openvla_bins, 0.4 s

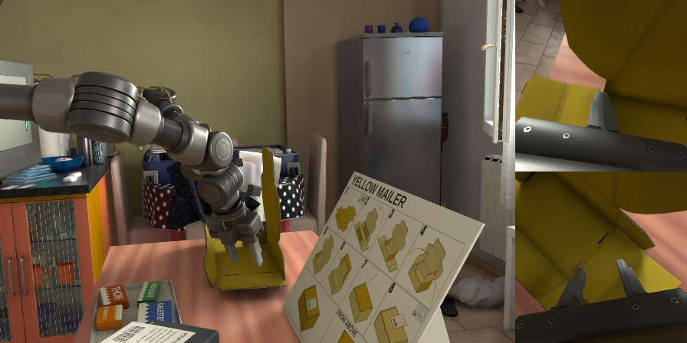R -26 195 1165, 24 83 51, 88 3 -47, 50. L -17 127 1431, 70 69 19, 12 15 -98, 0. Base. Camera 420, -4 -99 -15

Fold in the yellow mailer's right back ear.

186 133 124 142 198 131 117 128 128 128 128 128 128 0 128 128 128
